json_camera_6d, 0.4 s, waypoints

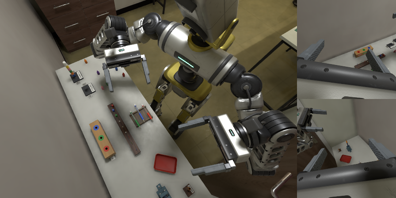R -60 -48 460, 25 96 -13, -97 23 -11, 110. L 106 127 376, -94 30 17, -11 -73 68, 110. Base. Camera 1634, 3 -43 -90
{"right": {"position": [-0.060, -0.048, 0.460], "rotation": [0.078, -0.153, -0.985, -0.966, 0.232, -0.112], "gripper": 0.110}, "left": {"position": [0.106, 0.127, 0.376], "rotation": [-0.324, -0.618, -0.716, -0.108, -0.728, 0.677], "gripper": 0.110}, "base": [0.000, 0.000, 0.000]}

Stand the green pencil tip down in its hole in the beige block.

{"right": {"position": [-0.098, -0.024, 0.610], "rotation": [0.269, 0.095, -0.958, -0.906, 0.363, -0.218], "gripper": 0.110}, "left": {"position": [0.106, 0.127, 0.376], "rotation": [-0.324, -0.618, -0.716, -0.108, -0.728, 0.677], "gripper": 0.110}, "base": [0.000, 0.000, 0.000]}
